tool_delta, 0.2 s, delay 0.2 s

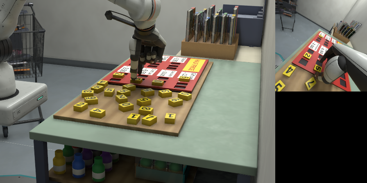R 6 396 1368, -14 99 6, 30 -1 96, 27, tips 21 33 177, 21 101 178, 9 61 104, -14 59 92, -30 55 84. Base. Camera 1319, 1 33 95, 100 -2 0

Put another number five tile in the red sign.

R523451488499493494501t500500500i500500500m500500501r500499501l500500500 B500500500
